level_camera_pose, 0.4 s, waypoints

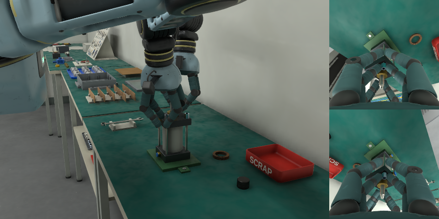R -2 231 692, 7 98 21, -96 0 28, 4, tips 18 -10 131, 19 10 131, -19 12 132, -19 -12 132. L 39 231 796, -7 98 -21, 96 1 -28, 0, tips 19 8 130, 19 -8 129, -19 -12 131, -19 11 131. Base. Camera 359, 0 29 96, 100 1 0
R500558423507598521404500528004t500500500i500500500m500500500r500500500 L510558449493598479596501472000t500500500i500500500m500500500r500500500 B500500500

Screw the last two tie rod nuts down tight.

R496558427522598504480500598004m500495499r500505498 L513558445478597495520500402000t500489494i500515492m500521489r500480490
